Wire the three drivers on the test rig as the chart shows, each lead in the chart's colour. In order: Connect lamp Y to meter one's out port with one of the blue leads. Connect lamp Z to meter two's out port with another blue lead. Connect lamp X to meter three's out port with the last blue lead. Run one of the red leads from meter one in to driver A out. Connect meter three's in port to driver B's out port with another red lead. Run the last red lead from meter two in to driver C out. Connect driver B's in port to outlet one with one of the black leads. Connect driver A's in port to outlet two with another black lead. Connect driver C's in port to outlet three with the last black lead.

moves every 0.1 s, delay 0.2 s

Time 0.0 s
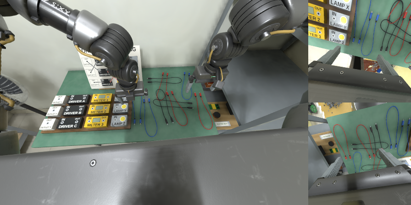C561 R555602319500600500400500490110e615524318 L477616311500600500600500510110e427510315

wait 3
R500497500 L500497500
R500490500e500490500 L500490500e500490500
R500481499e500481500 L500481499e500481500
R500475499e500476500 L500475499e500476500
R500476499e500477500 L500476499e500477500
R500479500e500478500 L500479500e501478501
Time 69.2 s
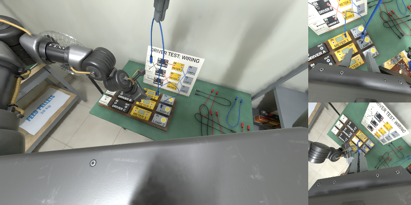C561 R505537335486597522583499555003e574473297 L494623326547584526548500412040e403544317

L509508503
hold
hold
hold
hold
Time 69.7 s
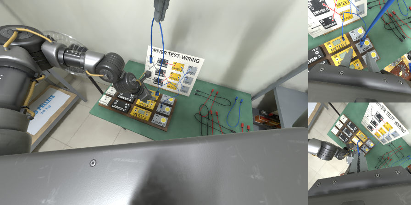C561 R505537335486597522583500555003e574473297 L500629328548584526548500412040e408550319

hold
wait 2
L502501500
L503501501
L504502501
L506502502500500500495
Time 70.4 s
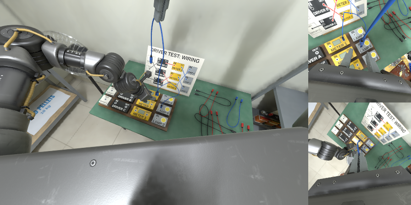C561 R505537335486597522583500555003e574473297 L500629329548584526548500412040e408550319

L509502504
L512501505500500501490
L513501506
L513501506500500500500e513498503
L511501505
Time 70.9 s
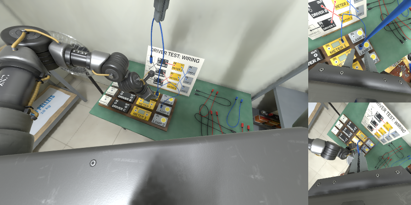C561 R505537335486597522583500555003e574473297 L504630330548584526548500412030e412551320

L508500504
L504500502
L501500501
hold
L501500499500500500470
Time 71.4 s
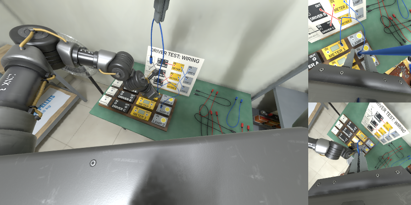C561 R505537335486597522583500555003e574473297 L508631333548584526548500412030e416551321

hold
hold
hold
hold
hold
hold
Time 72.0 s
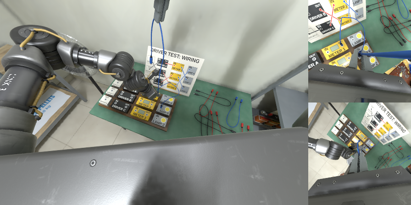C561 R505537335486597522583500555003e574473297 L508631333548584526548500412012e416551321

hold
hold
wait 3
R501507498498499499500 L500504494500501500500
R503517496495499498500 L500509486500503499500
R505532494491498495500 L500519474500505499500
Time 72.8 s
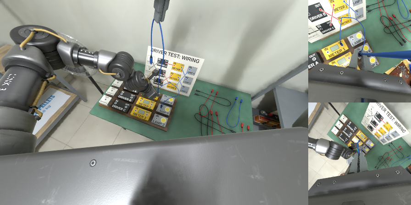C561 R505537335486597522583500555003e574473297 L508631333548584526548500412012e416551321

R507543493488497494500 L500528467500506499500
R508551491486497492500e489521523 L500537463500506499500e499536496
R509554491485498492500e487523524 L500541465501504499500e500540494
R510555489486500491500 L500541471501502500500
R510552489487501491500 L499537479
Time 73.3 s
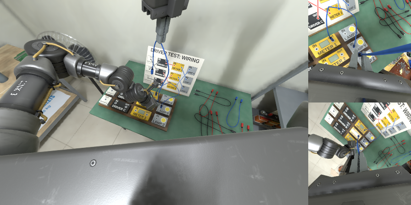C561 R507551332492599508581501558003e572480306 L508639322551583522541499409012e415562320

R510551490488502490500e481524520 L499532489
R510547491489502491500e479519514 L499527495
R507536493493502493500 L500518499
R505522495496502495500 L500511499
R503511496 L501505499
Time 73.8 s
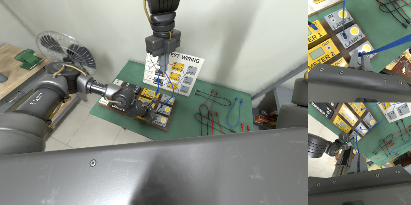C561 R511578327509598484582502557003e562492316 L508658311551583522539500408012e414579316

hold
hold
hold
hold
hold
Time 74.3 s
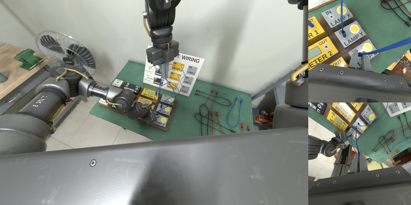C561 R513586325514597479584500555003e560495319 L508662311551583522539500408012e414582315

hold
L501504499
R501500500 L501508499
L501510499
L501509499
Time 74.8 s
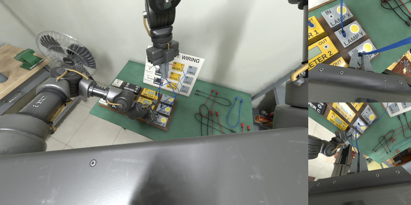C561 R513586325514597479583500555003e560495319 L508663311551583522539500408012e414582315

L500507498
L500506499
L500506500
L501507500
L501507500
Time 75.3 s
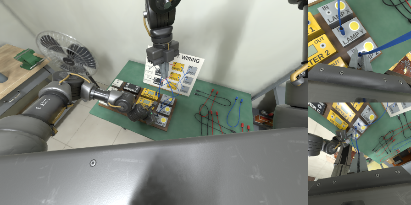C561 R513586325514597479584500555003e560495319 L508667310551583522539500408012e414586313

L501509500
L501510500e502505498
L501512500
L501513500
L501511500
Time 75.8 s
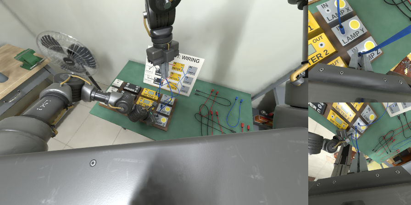C561 R513586326514597479584500555003e560496319 L508669311552582522539500408012e414588313

hold
hold
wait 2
L501506500
L500502500
L500500499
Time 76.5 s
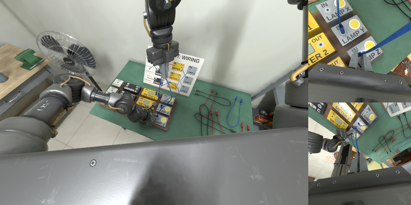C561 R513587326514597479583500555003e560496320 L508670311553582523539500408012e413589313

L500499499
hold
hold
hold
hold
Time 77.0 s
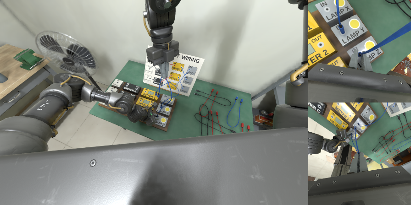C561 R513586325514597479583500555003e560495318 L508670310552583522539500408012e413588312

hold
hold
hold
L500498499
hold
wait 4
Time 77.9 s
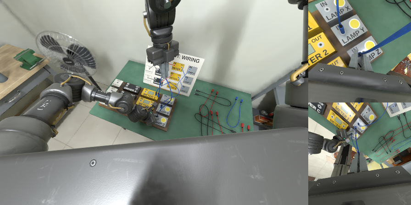C561 R513587325514597479583500555003e560495318 L508670310551583522539500408012e414588312

hold
L500498499500500500510
L500498499500500500508
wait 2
L499500499500500500510
hold
L500501499
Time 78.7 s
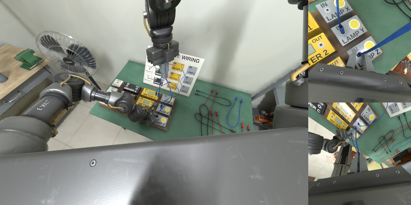C561 R513587325514597479583500555003e560495319 L508669310552583522539500408020e414588312

hold
hold
L500500500
L500500500500500501509
L499496499
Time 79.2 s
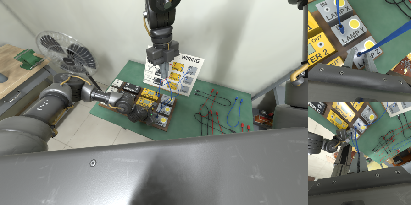C561 R513587325514597479583500555003e560496319 L508669310552583522539500408030e413588312

L498490498
L494480497e494484505
L491470496e493475508
L488461499500501500500e490467509
L488456502500502500500e489460510
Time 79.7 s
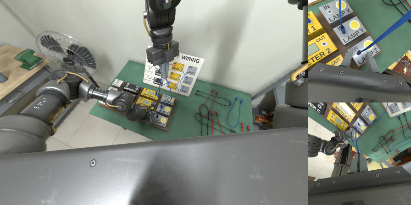C561 R513587325514597479584500555003e560496319 L506664310551583522539500408039e413585313

L490453514500503500500e490451510
L494452526500504500500e492447508
L497453534500504501500
L498456535499504501500
L498465528499503501500
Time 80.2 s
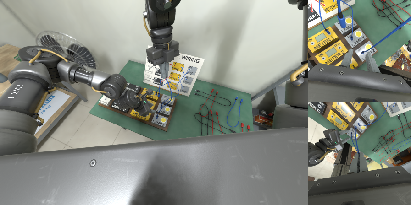C561 R513587325514597479584500555003e560496319 L501642316552583520535500406039e408564318

L499477518
L500488508
hold
hold
L500501499
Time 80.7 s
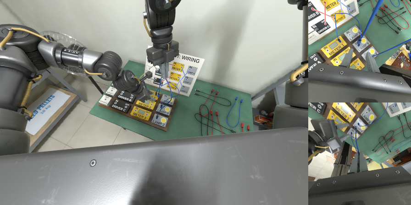C561 R513587325514597479583500555003e560496319 L500629327552584517532500405039e406549318

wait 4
L501500499
hold
hold
L501500500
hold
